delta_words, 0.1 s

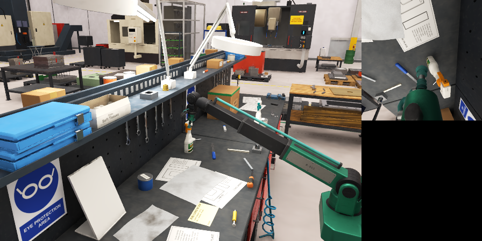R 56 606 1643, -12 99 6, -91 -13 40, 40. Camera 837, 0 32 95, 100 -1 0

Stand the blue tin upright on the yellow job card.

R left 31 down 12 near 40 tipaway 3 tipleft 9
